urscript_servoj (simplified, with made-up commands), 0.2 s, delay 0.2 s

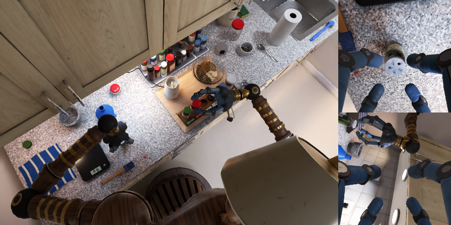R joints 97 44 -101 120 129 -68 -51, 477 -139 330, 0 100 0, 41 0 91, 67, tips 0 -43 179, 43 0 179, 0 43 179, -43 0 179. L joints 76 66 -106 136 62 -96 -62, 450 276 142, 0 0 -100, 55 84 0, 61, tips 0 41 179, 40 0 179, 0 -40 179, -40 0 179. Torso joints 522. Base. Camera 131 127 1333, 32 -12 -94, -25 -97 3
right: servoj([1.6922, 0.7651, -1.7710, 2.0945, 2.2450, -1.1943, -0.8846])
right: rq_move(168)
right: set_thumb([0.000, -0.043, 0.179])
right: set_index([0.043, 0.000, 0.179])
right: set_middle([0.000, 0.043, 0.179])
right: set_ring([-0.043, 0.000, 0.179])
left: servoj([1.3216, 1.1507, -1.8494, 2.3674, 1.0826, -1.6819, -1.0768])
left: rq_move(176)
left: set_thumb([0.000, 0.041, 0.179])
left: set_index([0.040, 0.000, 0.179])
left: set_middle([0.000, -0.040, 0.179])
left: set_ring([-0.040, 0.000, 0.179])
set_torso([0.522])
set_base([0.000, 0.000, 0.0000])

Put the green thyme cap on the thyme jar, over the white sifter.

right: rq_move(167)
right: set_ring([-0.044, 0.000, 0.179])
left: servoj([1.4138, 1.1767, -1.8332, 2.3536, 1.1103, -1.6803, -1.0831])
left: rq_move(168)
left: set_thumb([0.000, 0.043, 0.179])
left: set_index([0.043, 0.000, 0.179])
left: set_middle([0.000, -0.043, 0.179])
left: set_ring([-0.043, 0.000, 0.179])
set_base([0.000, 0.000, 0.0002])
